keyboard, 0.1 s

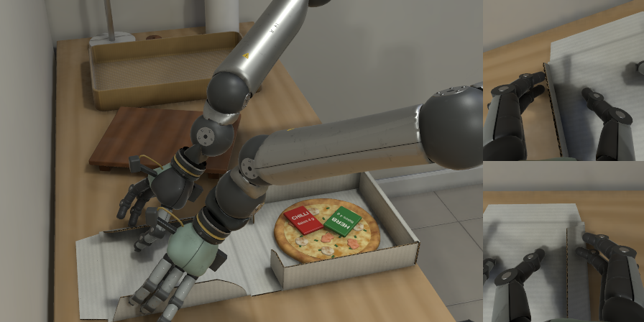R -200 761 906, -62 77 -17, -31 -3 95, 49, tips 0 -39 145, 23 38 147, 0 27 145, -23 102 129. L -153 762 746, -63 76 -13, 6 22 97, 60, tips 0 39 145, 23 -36 146, 0 -38 147, -23 -103 129. Base. Camera 791, -1 56 83, 100 1 0

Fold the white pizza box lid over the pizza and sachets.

R> a1 r1 w7 i1 q2 x4 middle 0 2 1 L> a2 r4 i3 q3 j1 z9
